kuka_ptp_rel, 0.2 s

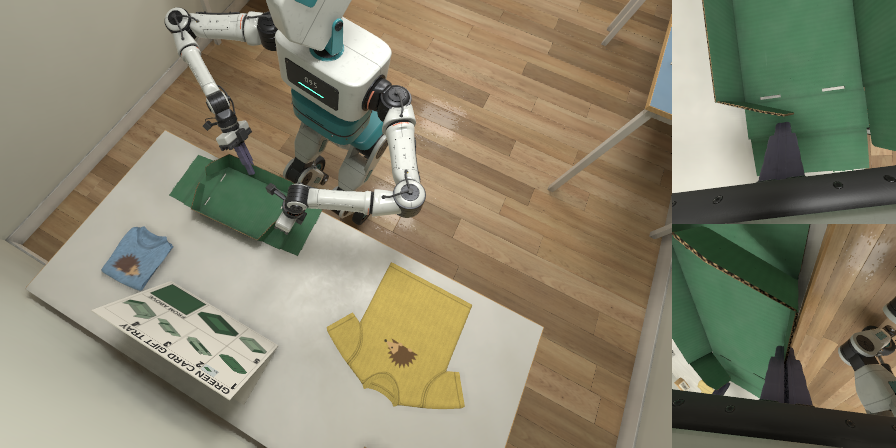R joints 85 63 -103 130 -103 41 140, 388 -101 33, 22 56 -80, -91 -19 -38, 2. L joints 90 45 -95 104 -91 71 -18, 487 143 46, 12 -22 -97, -97 -22 -7, 0. Torso joints 281. Base. Camera 748 524 1196, -30 -20 -93, -60 80 3

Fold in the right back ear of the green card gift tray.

R: GRIP(0.0)
L: PTP_REL {A1 1.15, A2 3.16, A3 0.74, A4 6.86, A5 0.56, A6 1.67, A7 3.80}
